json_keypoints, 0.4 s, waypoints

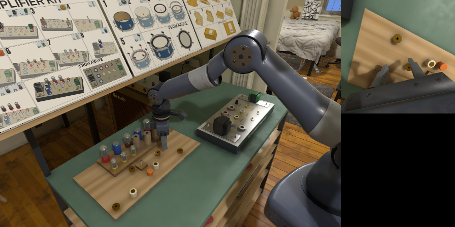R 580 250 59, -3 -4 -100, -85 53 0, 56. Base. Camera -27 611 647, 71 -46 -54, -56 -83 -2
{"arm": {"points": [583.9, 254.4, 178.6, 612.8, 229.9, 58.5, 548.2, 269.8, 58.8]}, "base": [0.0, 0.0, 0.000]}

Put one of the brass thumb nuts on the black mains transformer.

{"arm": {"points": [575.5, 294.4, 168.2, 611.1, 283.0, 48.0, 538.0, 303.1, 48.4]}}
